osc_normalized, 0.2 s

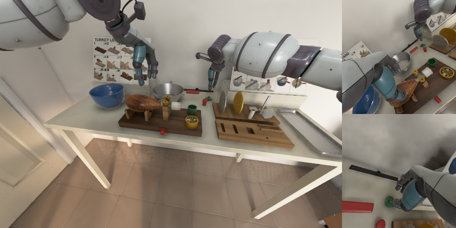R 965 -260 102, -1 0 -100, 87 -50 0, 28, tips 22 34 153, 34 82 154, 9 83 154. L 722 97 240, 0 -2 -100, -95 32 0, 62, tips 21 -17 153, 34 -99 155, 9 -100 154. Base. Head 0 36. Camera 265 0 394, 80 0 -60, 0 -100 0

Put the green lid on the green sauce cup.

[0.016, 0.000, -0.101, 0.000, 0.000, 0.000, 0.50, 0.000, 0.000, 0.000, 0.000, 0.006, 0.001, 0.000, 0.008, 0.000, -0.051, 0.305, 0.124, 0.014, -0.010, 0.162, -0.05, 0.000, 0.000, 0.000, 0.000, 0.000, 0.000, 0.000, 0.000, 0.000, 0.000, 0.000, 0.000, 0.000, 0.000]
